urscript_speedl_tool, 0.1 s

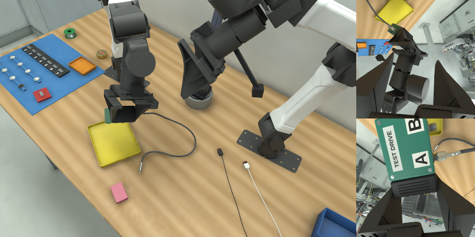R -138 551 465, -14 86 -49, 89 33 32, 60. L 35 411 430, -74 67 -5, -29 -39 -87, 75. Camera 719, 1 77 64, 100 -2 0

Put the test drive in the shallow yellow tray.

speedl(in_tool([0.060, 0.018, 0.078, -0.13, 0.68, -0.59]), a=5) # right
rq_move(86) # right
speedl(in_tool([0.000, 0.000, 0.000, 0.00, 0.00, 0.00]), a=5) # left
rq_move(1) # left
